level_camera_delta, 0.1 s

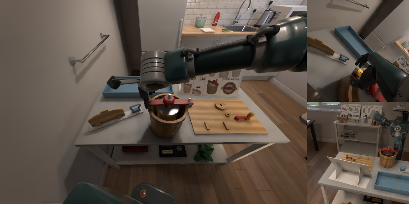R -38 322 313, 0 100 -1, -26 1 97, 48, tips 15 15 125, 24 78 126, 6 78 126, -10 40 66, -22 40 59. Base. Camera 541, 0 73 68, 100 0 0

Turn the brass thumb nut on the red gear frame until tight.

R501500488500500500499t500500500i500500500m500500500r500500500l500500500
